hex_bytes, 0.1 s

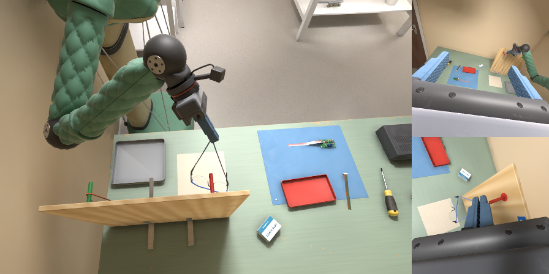R 21 512 285, 49 74 -47, -4 -52 -86, 2. L 378 121 1097, 6 21 -98, -100 -4 -7, 110. Camera 996, 1 88 48, 100 -1 0

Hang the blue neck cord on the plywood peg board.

7E287B845800800800F45800800800800800800000
